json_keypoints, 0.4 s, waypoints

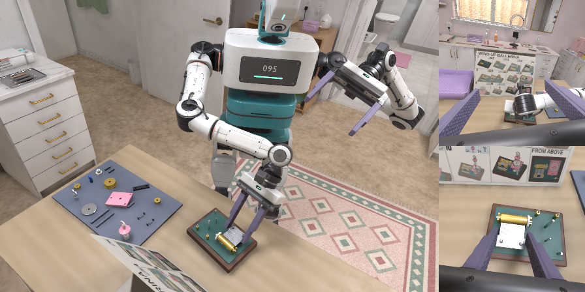R 594 -75 857, 43 -39 -82, -66 -75 1, 55. L 450 132 1192, 72 -63 -30, -56 -77 29, 128. Base. Camera 1086 -131 1562, -78 -2 -62, -7 100 6
{"right": {"points": [543.3, -28.4, 955.5, 619.2, -46.4, 856.8, 569.5, -102.9, 857.5]}, "left": {"points": [364.3, 207.9, 1227.6, 408.8, 74.8, 1213.4, 491.8, 189.5, 1170.2]}, "base": [0.0, 0.0, 0.000]}

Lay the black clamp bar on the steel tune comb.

{"right": {"points": [543.2, -28.4, 955.5, 624.1, -40.9, 856.8, 564.5, -108.6, 857.7]}, "left": {"points": [364.3, 207.9, 1227.6, 408.8, 74.9, 1213.4, 491.7, 189.6, 1170.2]}, "base": [-0.2, 0.0, 0.000]}
